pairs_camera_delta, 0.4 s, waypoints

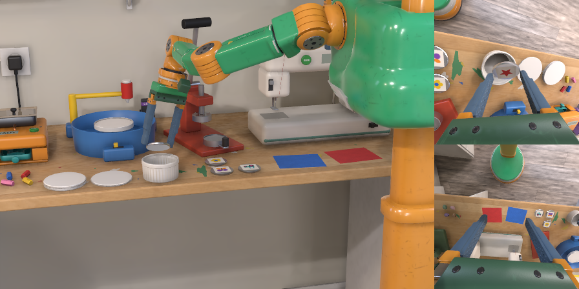R 299 -234 1670, 1 95 30, -98 8 -20, 80. L -142 -9 1730, -23 96 18, -85 -11 -52, 56. Camera 1371, -1 -95 -31

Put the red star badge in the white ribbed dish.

R: position x=+0 y=+0 z=+0 rotation rx=+0.1 ry=+0.0 rz=+0.0 | L: position x=-3 y=+27 z=+9 rotation rx=+1.0 ry=+0.1 rz=+0.2 grip=-10
